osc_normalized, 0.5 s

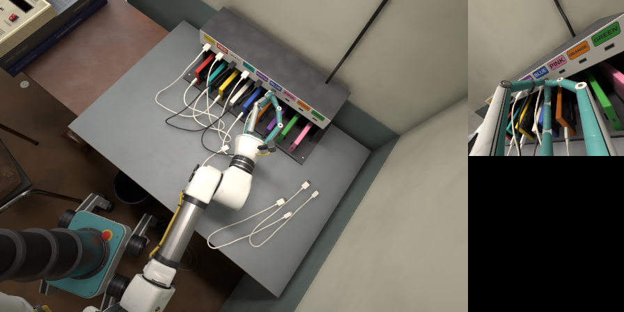R 608 -481 146, 100 -5 -6, -7 -42 -90, 1, tips 0 -9 198, 3 3 197, -4 7 199. Base. Camera 180 -464 841, 32 3 -95, 33 -94 8

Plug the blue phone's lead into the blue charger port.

[-0.001, -0.002, -0.003, 0.030, -0.010, 0.042, 0.96, 0.000, 0.000, 0.000, -0.001, -0.002, -0.005, 0.001, -0.001, -0.006, 0.000, 0.000, 0.000]
